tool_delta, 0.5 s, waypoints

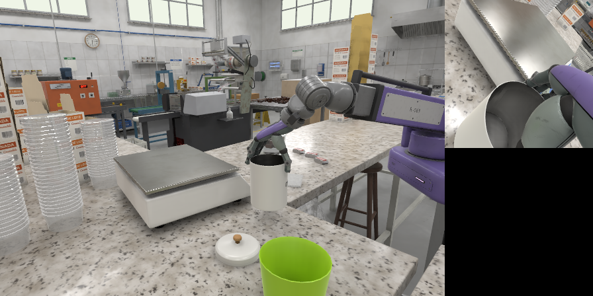R 119 253 729, 0 100 0, -83 0 56, 93, tips 16 -10 122, 21 108 117, 4 106 122, -12 105 119, -28 99 99. Camera 1326, -1 26 96, 100 3 0

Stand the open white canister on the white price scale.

R503555405500500496494t499520502i500484505m500496501r501498501
